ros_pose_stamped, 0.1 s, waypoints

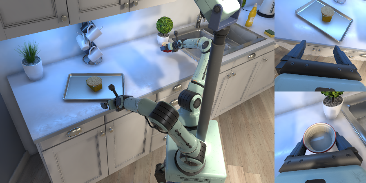R 106 -800 93, 44 -68 -59, -84 -55 0, 89. L 403 -100 123, 47 -60 -64, -79 -62 0, 94. Camera 181 862 1070, 6 -75 -66, -99 -12 4
right_pose: {position: {x: 0.1057, y: -0.7998, z: 0.0934}, orientation: {x: 0.784, y: -0.425, z: 0.397, w: 0.215}}
right_gripper: {position: 0.0891}
left_pose: {position: {x: 0.4026, y: -0.1005, z: 0.1231}, orientation: {x: 0.816, y: -0.397, z: 0.379, w: 0.184}}
left_gripper: {position: 0.0940}

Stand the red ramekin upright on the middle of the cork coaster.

right_pose: {position: {x: 0.1919, y: -0.7195, z: 0.0990}, orientation: {x: 0.807, y: -0.376, z: 0.413, w: 0.192}}
right_gripper: {position: 0.0791}
left_pose: {position: {x: 0.4030, y: -0.1013, z: 0.1226}, orientation: {x: 0.815, y: -0.397, z: 0.379, w: 0.184}}
